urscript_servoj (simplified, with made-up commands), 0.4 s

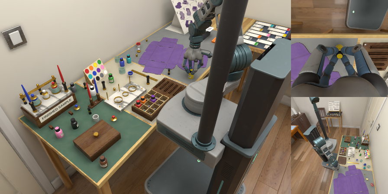R joints 100 -71 24 126 0 30 -79, 303 -311 815, 0 1 -100, 64 77 0, 18, tips 0 -18 158, 19 0 157, 0 19 158, -19 0 158. Torso joints 569. Base. Camera -266 662 1595, 53 -53 -67, -73 -68 -3
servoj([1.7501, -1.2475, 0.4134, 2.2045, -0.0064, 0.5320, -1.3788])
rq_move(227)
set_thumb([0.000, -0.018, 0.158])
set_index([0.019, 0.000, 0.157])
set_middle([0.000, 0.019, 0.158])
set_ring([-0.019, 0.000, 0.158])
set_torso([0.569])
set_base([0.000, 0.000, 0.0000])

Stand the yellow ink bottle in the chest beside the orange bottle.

servoj([1.7506, -1.2478, 0.4125, 2.2056, -0.0063, 0.5319, -1.3787])
rq_move(254)
set_thumb([0.000, -0.005, 0.151])
set_index([0.002, 0.000, 0.148])
set_middle([0.000, 0.001, 0.148])
set_ring([0.000, 0.000, 0.148])
